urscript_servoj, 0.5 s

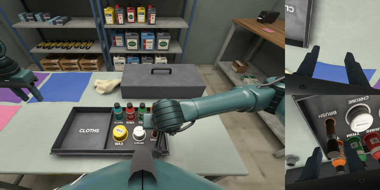R joints 77 27 -95 130 -130 95 -76, 362 -57 121, 42 0 -91, 1 100 0, 40. L joints 93 73 -91 93 91 -92 19, 446 439 187, 0 1 -100, 2 100 1, 48. Torso joints 429. Base. Head 0 45. Camera 111 0 539, 71 0 -71, 0 -100 0
servoj([1.3462, 0.4709, -1.6549, 2.2759, -2.2694, 1.6654, -1.3331]) # right
rq_move(161) # right
servoj([1.6188, 1.2811, -1.5961, 1.6285, 1.5797, -1.5975, 0.3311]) # left
rq_move(144) # left
set_torso([0.429])
set_base([0.000, 0.000, 0.0000])
set_head([0.0003, 0.7856])

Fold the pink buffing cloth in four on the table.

servoj([1.4222, 0.5383, -1.4439, 2.2238, -1.8965, 1.7490, -1.3159]) # right
rq_move(154) # right
set_head([-0.0008, 0.7836])
